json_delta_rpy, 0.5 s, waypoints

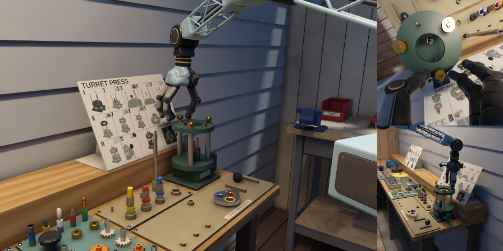R 970 48 239, -1 6 -100, 1 100 6, 41, tips 0 -34 176, 30 59 178, 0 30 178, -30 59 178. Camera -99 604 488, 85 -47 -24, -48 -88 2

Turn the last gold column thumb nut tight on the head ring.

{"arm": {"position": {"x": 0.1, "y": 0.3, "z": -0.1}, "grip": 0.04, "thumb": {"thumb_x": 0.0, "thumb_y": 19.7, "thumb_z": -2.1}, "index": {"index_x": 0.0, "index_y": -0.4, "index_z": -0.3}, "middle": {"middle_x": 0.0, "middle_y": -17.6, "middle_z": -3.1}, "ring": {"ring_x": 0.0, "ring_y": 0.0, "ring_z": -0.1}}}
